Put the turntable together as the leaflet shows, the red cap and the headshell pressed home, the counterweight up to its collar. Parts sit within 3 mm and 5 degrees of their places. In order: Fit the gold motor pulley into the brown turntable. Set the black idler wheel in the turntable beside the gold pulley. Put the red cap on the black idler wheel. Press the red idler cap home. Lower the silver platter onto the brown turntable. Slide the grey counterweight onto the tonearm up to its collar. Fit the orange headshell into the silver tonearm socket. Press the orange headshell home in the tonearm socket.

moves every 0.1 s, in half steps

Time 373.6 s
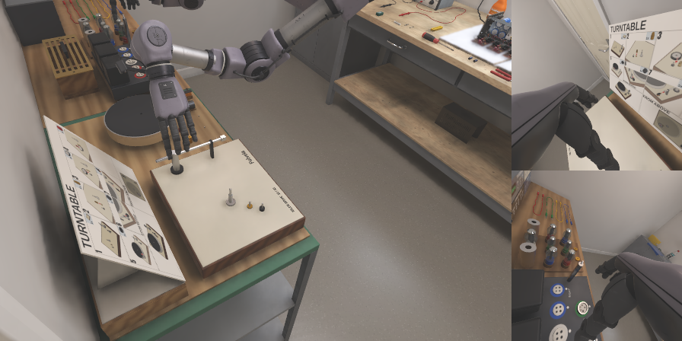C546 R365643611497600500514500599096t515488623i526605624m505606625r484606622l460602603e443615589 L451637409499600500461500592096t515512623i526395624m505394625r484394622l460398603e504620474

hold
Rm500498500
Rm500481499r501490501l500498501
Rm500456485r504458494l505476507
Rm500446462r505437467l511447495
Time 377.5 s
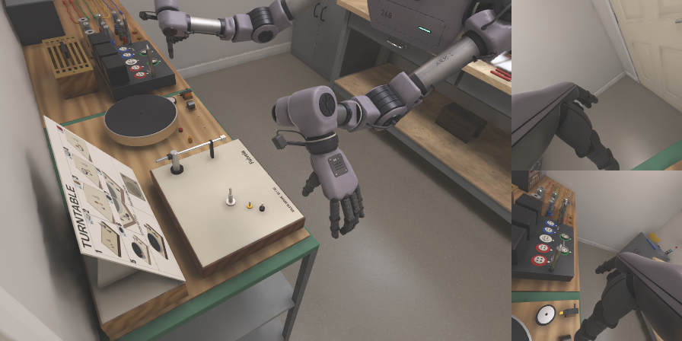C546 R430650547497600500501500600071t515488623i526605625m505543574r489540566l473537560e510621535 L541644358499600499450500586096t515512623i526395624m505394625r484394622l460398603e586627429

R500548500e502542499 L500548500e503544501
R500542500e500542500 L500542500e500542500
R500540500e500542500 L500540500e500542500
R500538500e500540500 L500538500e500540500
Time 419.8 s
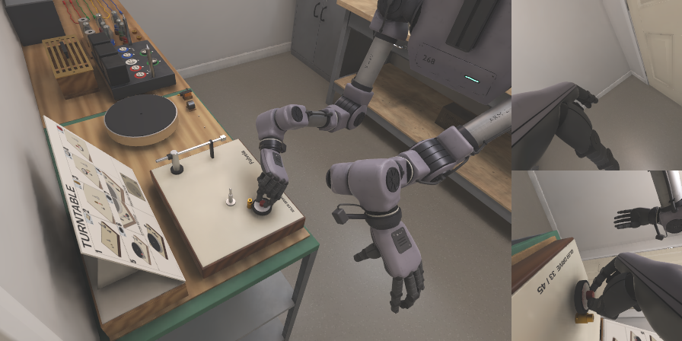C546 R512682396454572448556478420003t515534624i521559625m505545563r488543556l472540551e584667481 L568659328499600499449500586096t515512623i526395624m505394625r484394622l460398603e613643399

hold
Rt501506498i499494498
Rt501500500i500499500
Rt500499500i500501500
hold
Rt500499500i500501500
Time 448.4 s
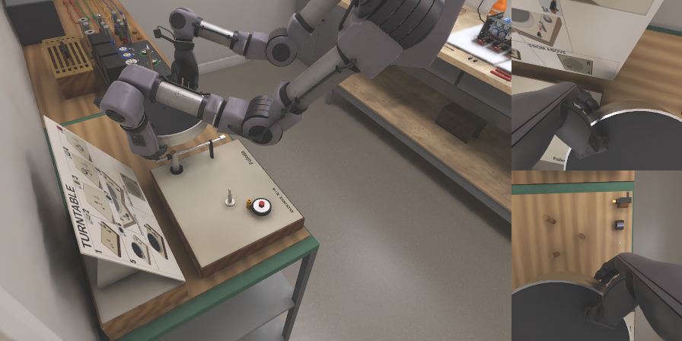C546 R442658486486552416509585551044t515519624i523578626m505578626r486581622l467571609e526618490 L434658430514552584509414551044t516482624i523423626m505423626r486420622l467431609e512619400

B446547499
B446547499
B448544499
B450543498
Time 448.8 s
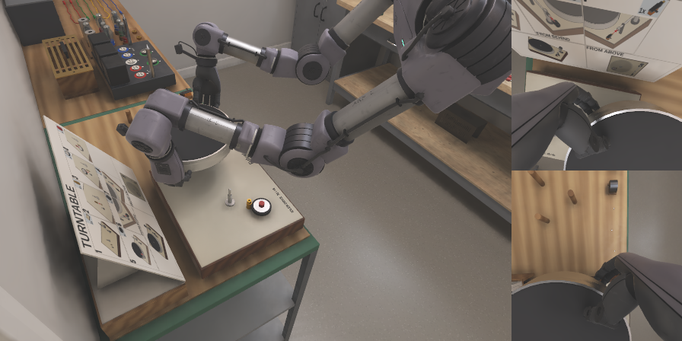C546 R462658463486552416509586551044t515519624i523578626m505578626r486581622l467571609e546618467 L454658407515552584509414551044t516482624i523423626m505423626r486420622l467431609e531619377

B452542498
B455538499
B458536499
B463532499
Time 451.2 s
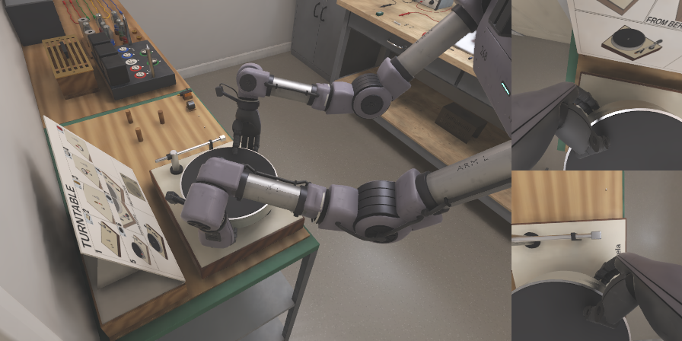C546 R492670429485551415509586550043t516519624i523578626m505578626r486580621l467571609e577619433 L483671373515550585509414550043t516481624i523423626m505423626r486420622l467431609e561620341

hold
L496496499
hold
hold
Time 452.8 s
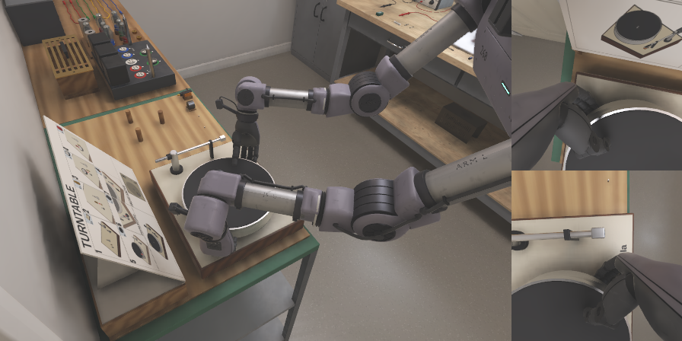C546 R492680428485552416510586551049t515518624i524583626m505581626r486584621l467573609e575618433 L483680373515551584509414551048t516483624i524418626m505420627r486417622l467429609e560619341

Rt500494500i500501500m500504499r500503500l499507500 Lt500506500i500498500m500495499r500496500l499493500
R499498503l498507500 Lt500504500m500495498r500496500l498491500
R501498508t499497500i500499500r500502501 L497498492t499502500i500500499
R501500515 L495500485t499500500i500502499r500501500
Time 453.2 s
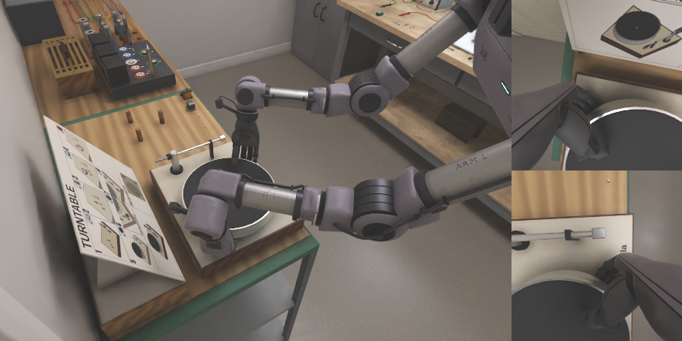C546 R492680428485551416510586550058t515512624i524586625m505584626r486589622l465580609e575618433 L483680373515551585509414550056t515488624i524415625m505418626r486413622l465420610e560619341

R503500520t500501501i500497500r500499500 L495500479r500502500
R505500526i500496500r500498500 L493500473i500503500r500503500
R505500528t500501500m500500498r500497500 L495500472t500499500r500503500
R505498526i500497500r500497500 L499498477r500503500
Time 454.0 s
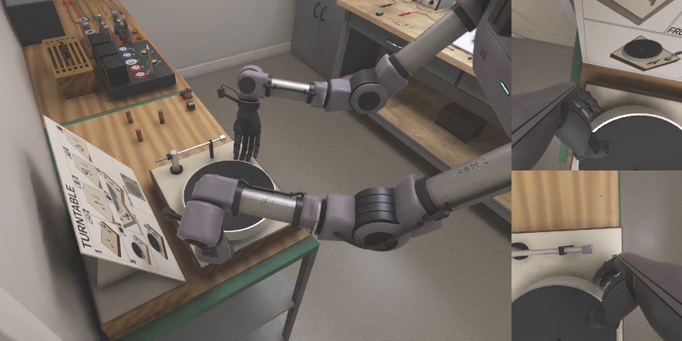C546 R493675436485552416509585551053t515514624i524582625m505582625r486583622l465581609e577619437 L481675366515552584509414551054t515487624i524419625m505416625r486419622l465420610e559620337

R501488504 L499486496m500504500
hold
hold
hold
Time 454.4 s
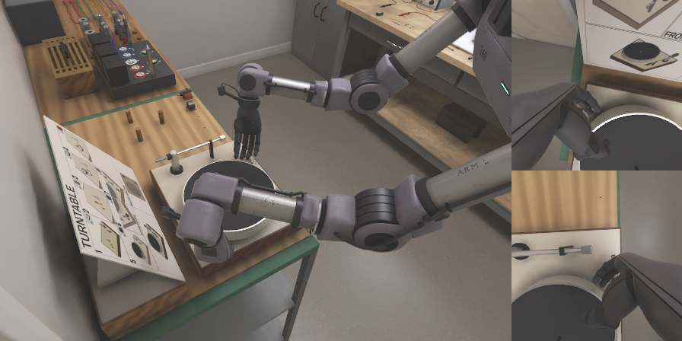C546 R493674436485552416509586551052t515514624i524580625m505581625r486581622l465581609e577619438 L481674365515552584509414551052t515487624i524419625m505419625r486419622l465420610e559620337

hold
hold
R500498500 L501498502
R498498501 L499498503
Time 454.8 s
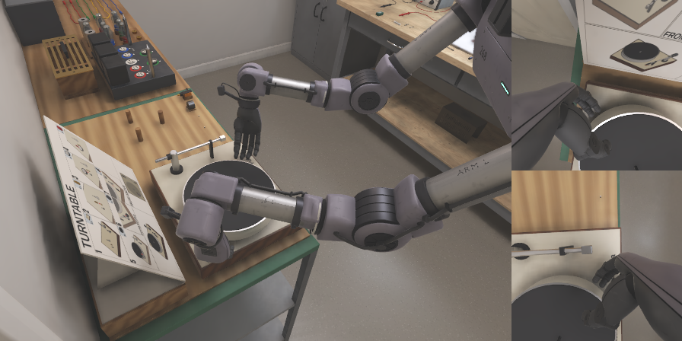C546 R493674436485552416509586551052t515514624i524580625m505581625r486581622l465581609e577619438 L481674366515552584509414551052t515487624i524419625m505419625r486419622l465420610e559620337

hold
hold
hold
R501490502 L500490500
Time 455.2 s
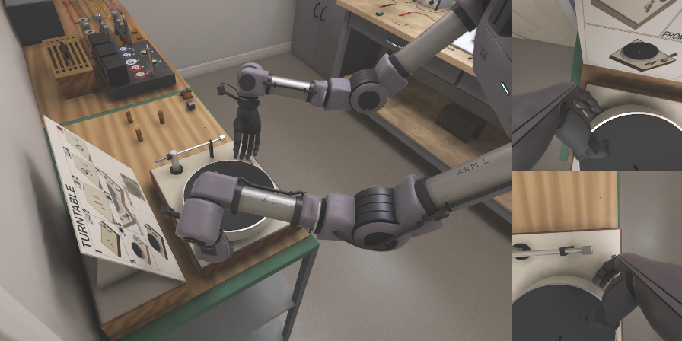C546 R493673436485552416509586551052t515514624i524580625m505581625r486581622l465581609e577619438 L481674366515552584509414551052t515487624i524419625m505419625r486419622l465420610e559620337

R501478504 L501478497
R502466506501498502500 L502462493
R504462507501496504500 L506452487497500503500
R508468510500488506500 L520444472492498509500
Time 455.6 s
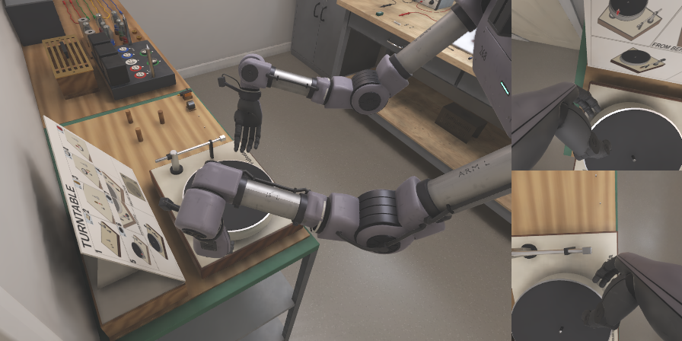C546 R493666437485552416507585552052t515514624i524580625m505581625r486581622l465581609e578620438 L482665364514553583511416552052t515487624i524419625m505419625r486419622l465420610e560621336

R512476517501482510500 L538442455488496515500
R516486522503476516500 L553446439486496520500
R519492525505470520500 L560452433482496523500
R520496527505468520500 L565458429481496525500
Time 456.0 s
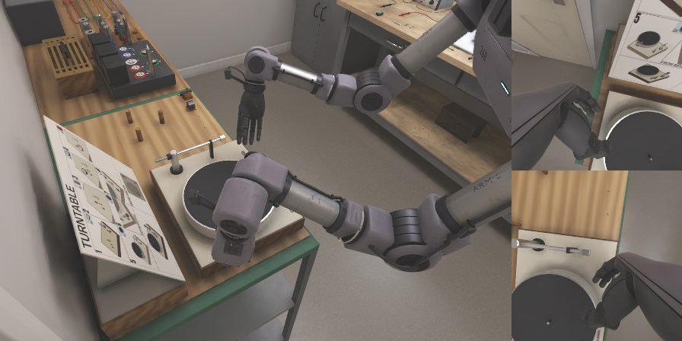C546 R497664442496553415486583553052t515514624i524580625m505581625r486581622l465581609e581622441 L493654350501564576521425563052t515487624i524419625m505419625r486419622l465420610e574628332

R520500527503468520500 L565460429481496525500
R521504524503470520500 L565462429479496526500
R519502525505470521500 L566462429479496526500
R519504525505468521500 L566462429479496526500
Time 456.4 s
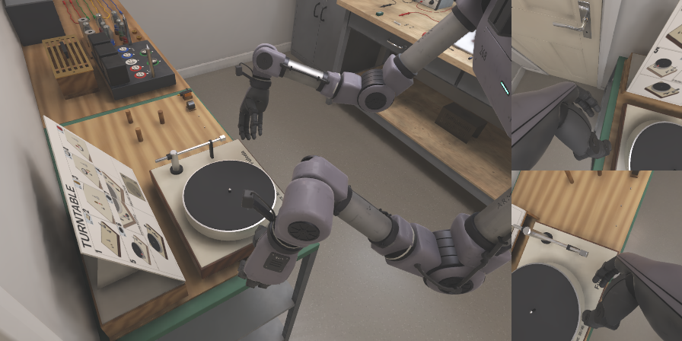C546 R501664447506556417464579550052t515514624i524580625m505581625r486581622l465581609e586624446 L504647337487573567531438573052t515487624i524419625m505419625r486419622l465420610e592634325

R520506523503468520500 L563464430481496525500
R521506524505470520500 L555468439484496522500
R521506524505470520500 L546474450485496518500
R519506523503468520500 L531482468489498512500
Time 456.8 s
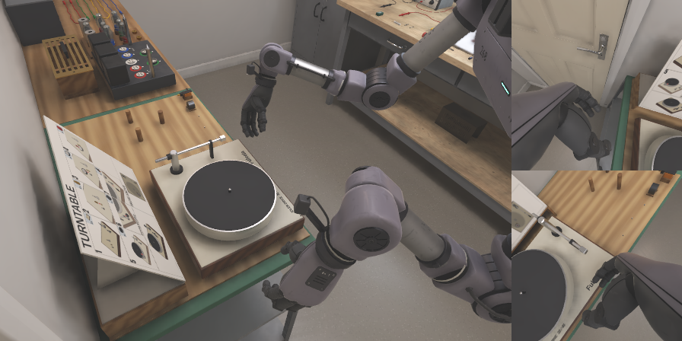C546 R507666453517560422440569540052t515514624i524580625m505581625r486581622l465581609e590626452 L517640322472578556538455581052t515487624i524419625m505419625r486419622l465420610e609635313

R519506525503468522500 L519490481494498508500
R520506523505470521500 L509496489
R521506524505470520500
R521506524505468520500
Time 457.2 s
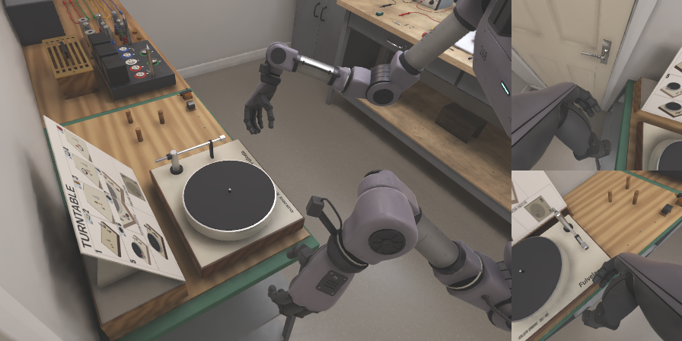C546 R512667458525566429422557526052t515514624i524580625m505581625r486581622l465581609e595626458 L518639320470578555538457582052t515487624i524419625m505419625r486419622l465420610e613634309

R521506524505468520500
R520506523503470520500
R520506523503470520500
R521506524505470520500
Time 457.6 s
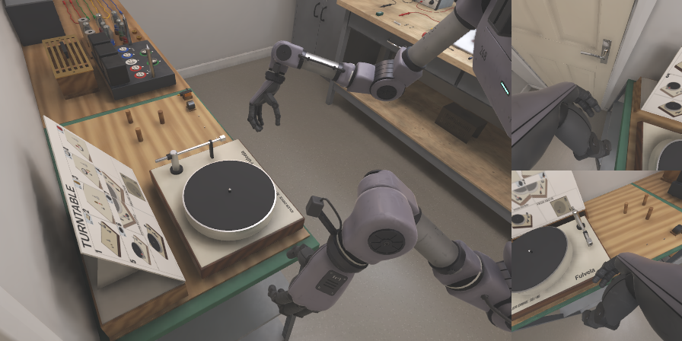C546 R516669464530572438410544507052t515514624i524580625m505581625r486581622l465581609e600626463 L518639320470578555538457582052t515487624i524419625m505419625r486419622l465420610e613634309

R521506524505468520500
R523506524505468521500
R523506524505470520500
R523506524505470520500
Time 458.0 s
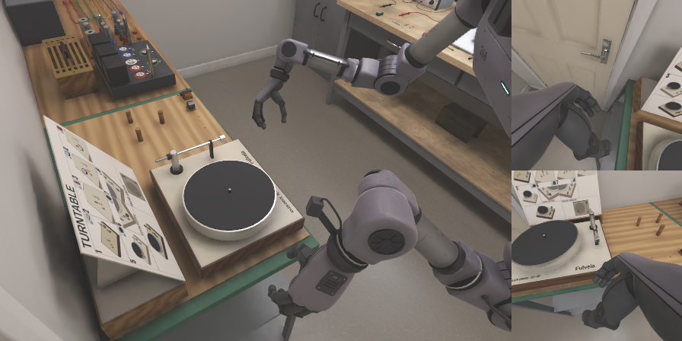C546 R521670469532579448406530487052t515514624i524580625m505581625r486581622l465581609e604625469 L518639320470578555538457582052t515487624i524419625m505419625r486419622l465420610e613634309

R520504523505470521500
R522506522510470522500
R524506521512472523500
R525506523514474523500
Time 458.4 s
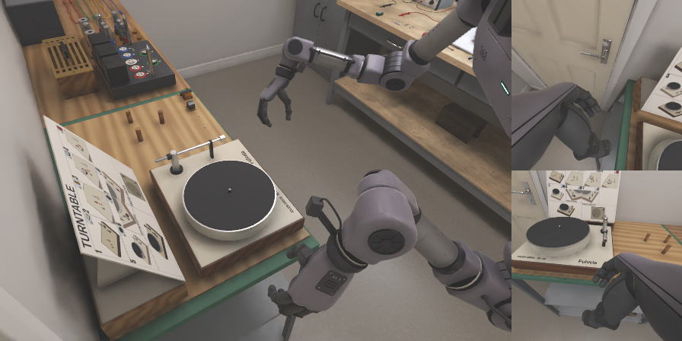C546 R525672474529587459406517470052t515514624i524580625m505581625r486581622l465581609e609624474 L518639320470578555538457582052t515487624i524419625m505419625r486419622l465420610e613634309

R525506523514474523500
R525506523514474523500
R524506521512474523500
R527506523512472521500
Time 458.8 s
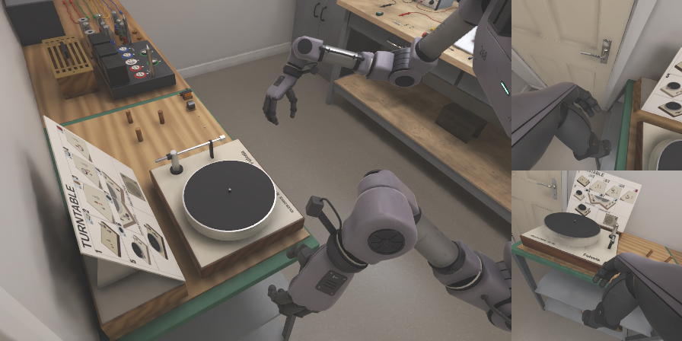C546 R530673479520594474412505453052t515514624i524580625m505581625r486581622l465581609e617623478 L518639320470578555538457582052t515487624i524419625m505419625r486419622l465420610e613634309

R525506523513472521500
R525506523514474523500
R527508523512474523500
R527508523512474523500
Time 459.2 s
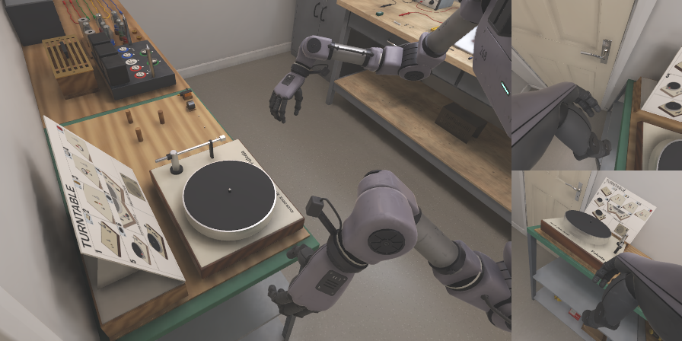C546 R536675485506599487425496435052t515514624i524580625m505581625r486581622l465581609e624621483 L518639320470578555538457582052t515487624i524419625m505419625r486419622l465420610e613634309

R525506523514474523500
R525506523514474523500
R526508525512474523500
R527508524512472523500
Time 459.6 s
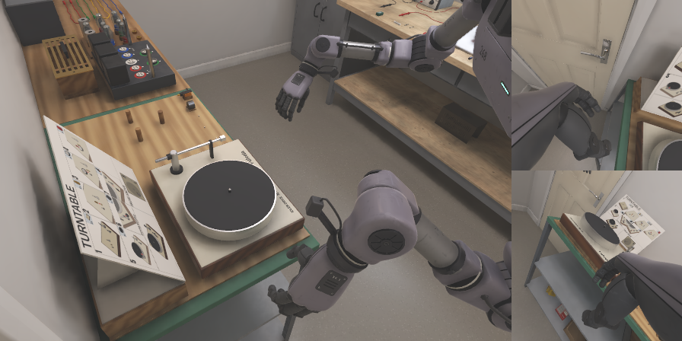C546 R540676490492600496438492422052t515514624i524580625m505581625r486581622l465581609e632617489 L518639320470578555538457582052t515487624i524419625m505419625r486419622l465420610e613634309

R527508524514472523500
R526508525514474523500
R525510523512474521500
R527510524513474521500
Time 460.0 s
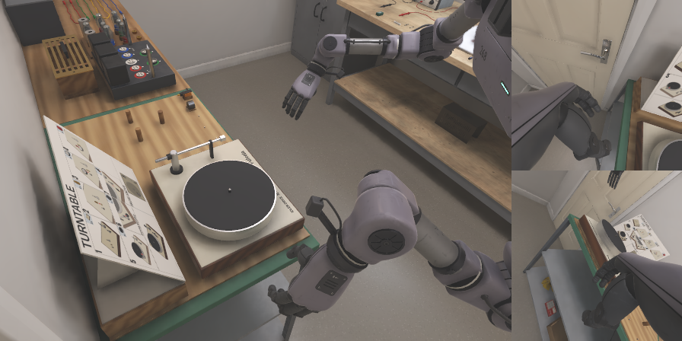C546 R545678496473596503459492409052t515514624i524580625m505581625r486581622l465581609e639611494 L518639320470578555538457582052t515487624i524419625m505419625r486419622l465420610e613634309

R527508524514474523500
R527508524514472523500
R526508525512472523500
R521508524512476521500
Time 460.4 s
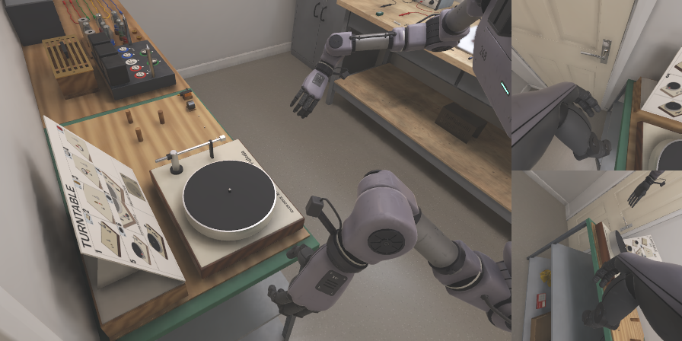C546 R551680502456590506479496402052t515514624i524580625m505581625r486581622l465581609e643605499 L518639320470578555538457582052t515487624i524419625m505419625r486419622l465420610e613634309

R520508521510480518500
R513506513506486511500
R509502508504492505500
R503500503503496503500
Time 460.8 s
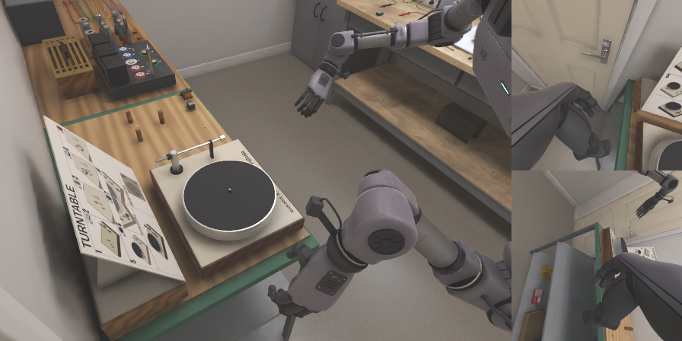C546 R553680504449586505487499401052t515514624i524580625m505581625r486581622l465581609e645602501 L518639320470578555538457582052t515487624i524419625m505419625r486419622l465420610e613634309

hold
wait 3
Rt500497501i500504501m500501501r500499499
Rt500489501i501511501m500508501r501485495l501494500
Rt500481500i502520500m500517501r503466477l505474493
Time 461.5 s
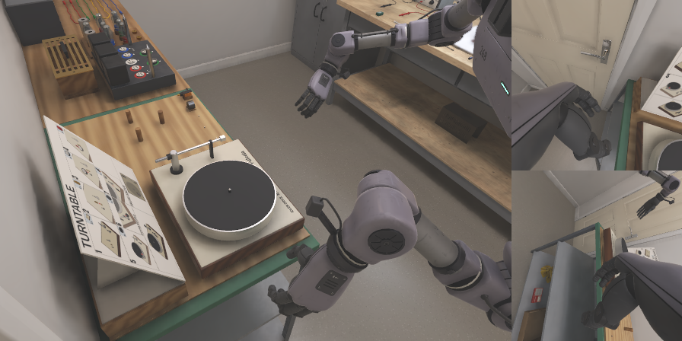C546 R553680504449586506488499401060t515509625i524586626m505583626r487576620l465579609e645602501 L518639320470578555538457582052t515487624i524419625m505419625r486419622l465420610e613634309

Rt500479498i502519498m500521499r502464459l508459473
Rm500517499r501479456l506466458
Ri500504498r500493473l502486461
hold
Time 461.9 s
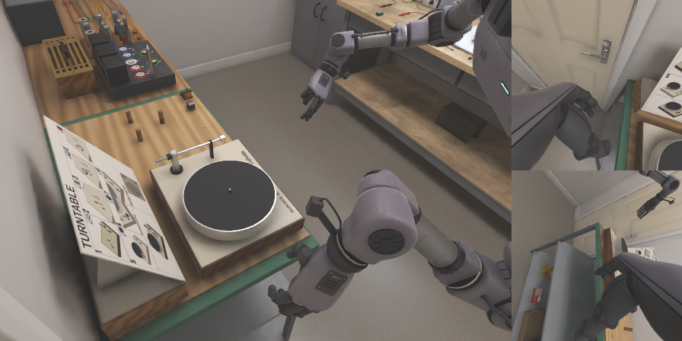C546 R553680504449586506488499401096t515488623i525601626m505606626r489540572l473536568e645602501 L518639320470578555538457582052t515487624i524419625m505419625r486419622l465420610e613634309

Rt500499500r500500494
Rl500501498 B500499500
B501495504
Rl500500499 B503488510
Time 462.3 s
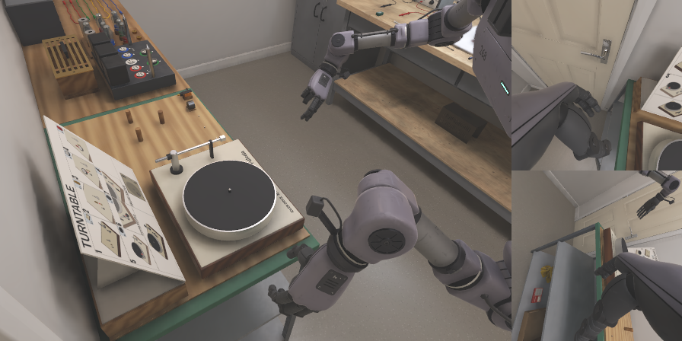C546 R553681504449586506488499401096t515487623i525601626m505606625r489540566l473538560e645602502 L518639321470578555538457582052t515487624i524419625m505419625r486419622l465420610e613634310

B505480517
B506471524
B508463532
B510455538
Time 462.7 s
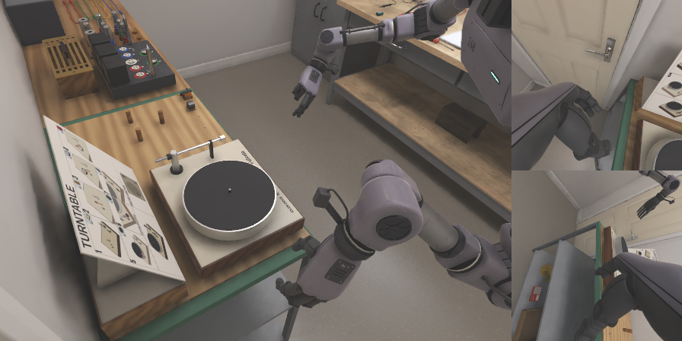C546 R543681511449586502495499400096t515488623i525601626m505606625r489540566l473537559e636602514 L522639325466578552532457584052t515487624i524419625m505419625r486419622l465420610e617634321

B512449544
L499500503 B514444548
B515440551
B516436555
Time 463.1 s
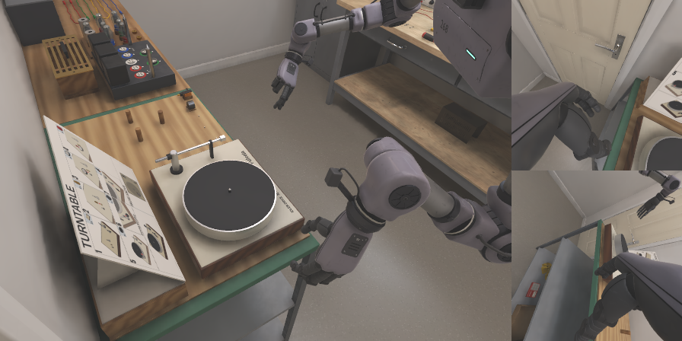C546 R523681522449586495509499400096t515488623i525601626m505606625r489540566l473537559e614602538 L528639335459578547520457588052t515487624i524419625m505419625r486419622l465420610e623634344

B516434558
B517432559
B517432559
B518431559
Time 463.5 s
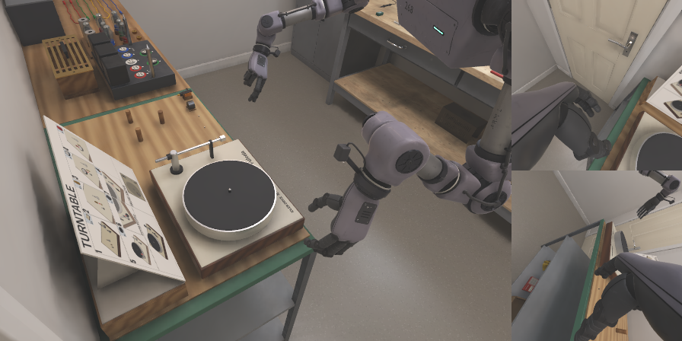C546 R497681532451586486527499404096t515488623i525601626m505606625r489540566l473537559e584602563 L535639348451578539504457590052t515487624i524419625m505419625r486419622l465420610e626634374

B517433557
B516436555
B515440552
B513444548
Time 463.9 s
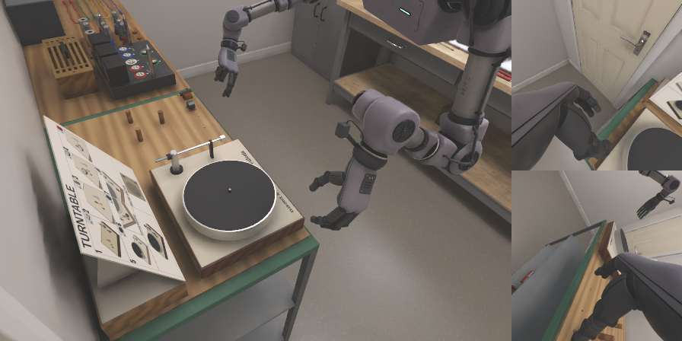C546 R470681536454586478542499409096t515488623i525601626m505606625r489540566l473537559e551602582 L538639362445578531489457590052t515487624i524419625m505419625r486419622l465420610e624634402

B512450543
B510457537
B508464531
B506471525
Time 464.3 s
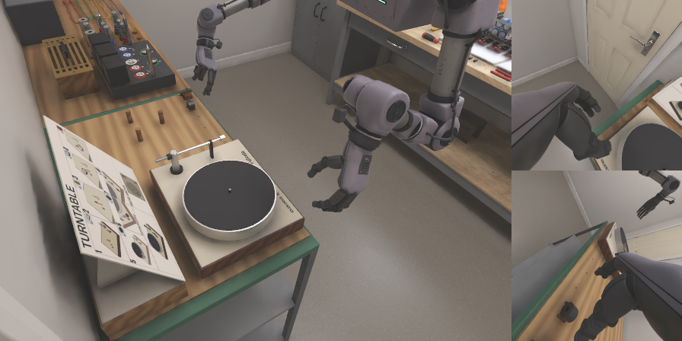C546 R453680537456586473552499414096t515488623i525601626m505606625r489540566l473537559e526602592 L539639371442578525480457588052t515487624i524419625m505419625r486419622l465420610e620634422

B504480517
R501502497 B503488510
hold
hold
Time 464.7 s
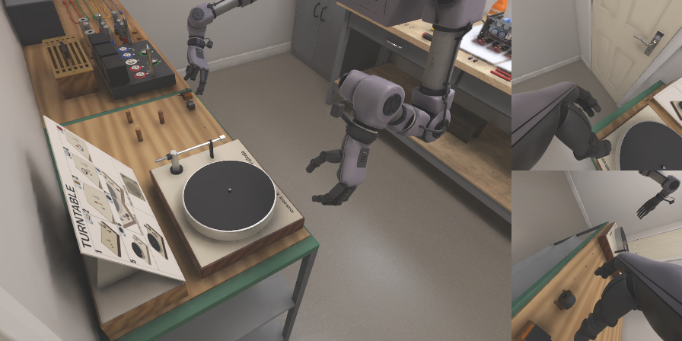C546 R445680537457586471555499417096t515488623i525601626m505606625r489540566l473537559e518602594 L538639375441578522476457587052t515487624i524419625m505419625r486419622l465420610e618634428

hold
hold
hold
hold
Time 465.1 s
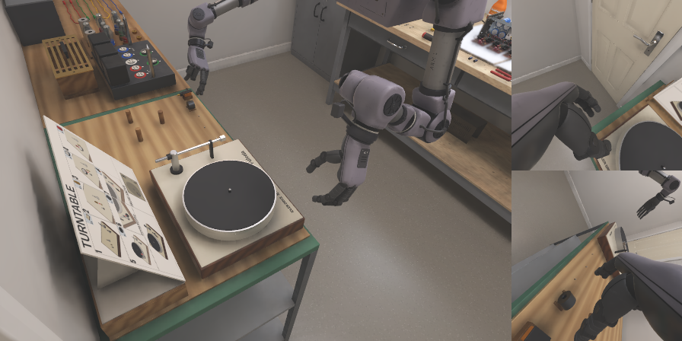C546 R446681537457586471555499417096t515488623i525601626m505606625r489540566l473537559e518602594 L539639374441578522476457587052t515487624i524419625m505419625r486419622l465420610e618634427

R500506500t500504502i500501500m500498500
R503514501t500508502i500497500m500494500
R505526502t500510501i499494500m500491500
R505534502t500510500i499491499m500490500
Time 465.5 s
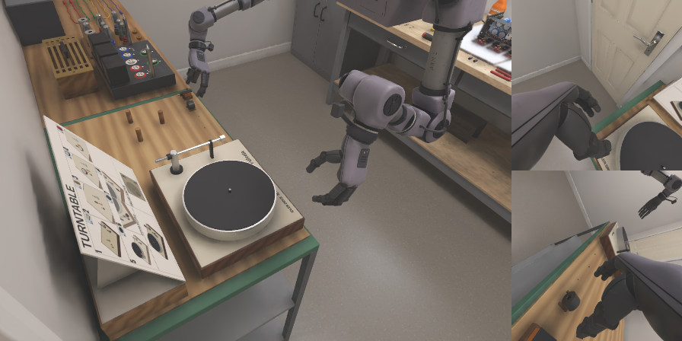C546 R446685537457586471555499417085t515497625i525596626m505599625r489540566l473537559e519605592 L539639375441578522476457587052t515487624i524419625m505419625r486419622l465420610e618634428

R504530501t500510500i499491499m500490500
R503520501t500510500i499491500m500489500
R501508502500502500500t500511500i499491500m500489500
Rt500505500i500495500m500494500
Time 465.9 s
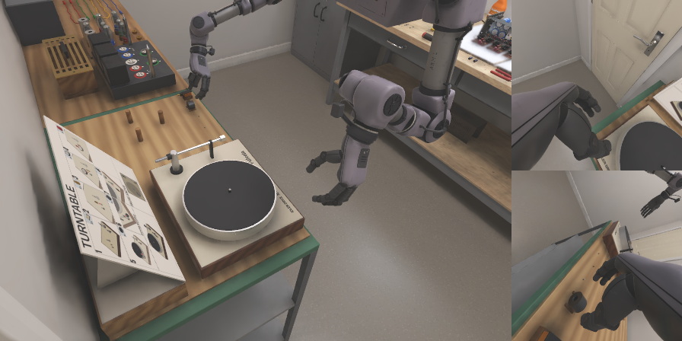C546 R447688537457586471555499416059t515510625i524583626m505585625r489540566l473537559e520608589 L539639375441578522476457587052t515487624i524419625m505419625r486419622l465420610e618634428

Rt500503500i500496500m500495500
Rt500502500m500498500
Rt501514499i499493500m500493499r500500498l500500498
Rt500501500i500499500m500498500r500500501l500501500
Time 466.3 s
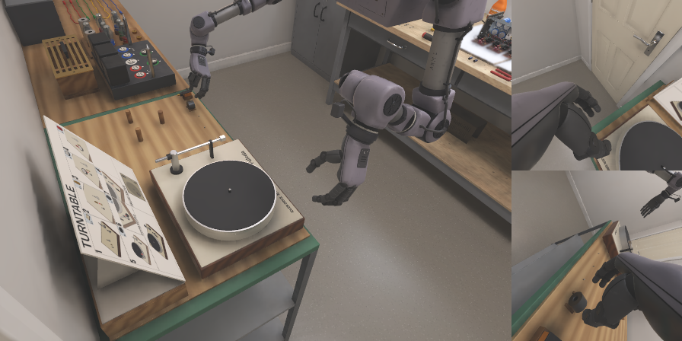C546 R447688537457586471555499416050t515515624i523580626m505581625r489540565l473537559e520608590 L539639375441578522476457587052t515487624i524419625m505419625r486419622l465420610e618634428

Rt500505499i500497499m500496499r500500501
R502500499t499495500i500502500m500501500r500500501l500500501
hold
hold
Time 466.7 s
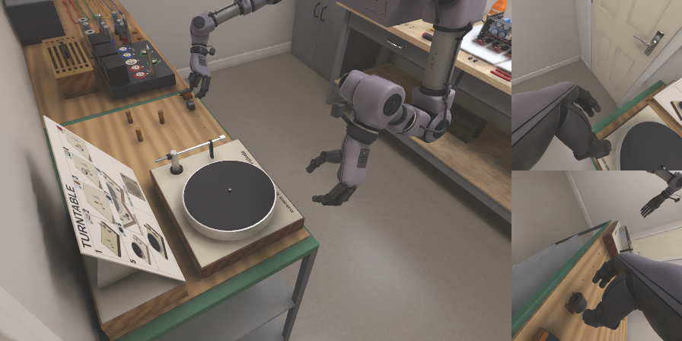C546 R447688537457586471555499416050t515514624i523580626m505580625r489540566l473538559e520608590 L539639375441578522476457587052t515487624i524419625m505419625r486419622l465420610e618634428

hold
hold
R496508499
R492518496
R486532490
